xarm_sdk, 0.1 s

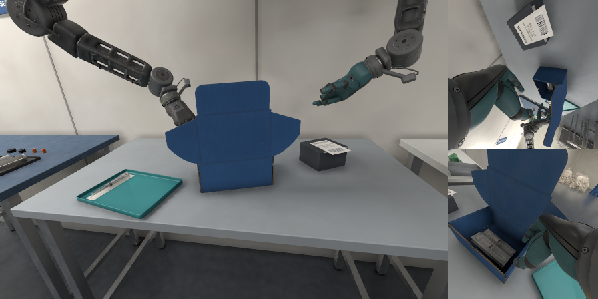R 19 -93 148, -6 31 -95, 99 16 0, 27, tips 15 18 125, 15 75 125, 6 44 74, -10 40 66. L 122 279 261, -2 -99 -17, 74 -13 66, 29, tips 15 -16 124, 15 -77 125, 6 -43 74, -10 -40 66. Base. Camera 672 -141 366, -91 19 -37, 23 97 -6
right.set_servo_cartesian([19.2, -92.9, 147.5, -179.7, -18.4, 99.4])
right.set_gripper_position(236)
right.move_thumb(15.5, 17.9, 124.8)
right.move_index(14.8, 75.2, 125.4)
right.move_middle(6.3, 43.8, 74.1)
right.move_ring(-10.1, 40.2, 65.7)
left.set_servo_cartesian([122.2, 279.1, 261.2, 104.4, 47.1, 9.3])
left.set_gripper_position(255)
left.move_thumb(14.8, -16.3, 124.2)
left.move_index(14.8, -77.2, 125.4)
left.move_middle(6.1, -43.1, 74.4)
left.move_ring(-10.0, -40.1, 66.1)
base.move(0.0, 0.0, 0.0)

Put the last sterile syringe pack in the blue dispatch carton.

right.set_servo_cartesian([11.2, -147.1, 146.4, -180.5, -18.2, 105.1])
right.set_gripper_position(234)
right.move_thumb(15.6, 17.4, 124.8)
right.move_index(14.6, 75.0, 125.4)
right.move_middle(6.3, 44.0, 74.1)
right.move_ring(-10.2, 40.5, 65.4)
left.set_servo_cartesian([122.0, 278.7, 261.0, 104.4, 47.1, 9.3])
left.set_gripper_position(254)
left.move_thumb(14.6, -15.8, 123.9)
left.move_index(14.8, -76.9, 125.3)
left.move_middle(6.1, -43.2, 74.5)
left.move_ring(-10.0, -39.9, 65.4)
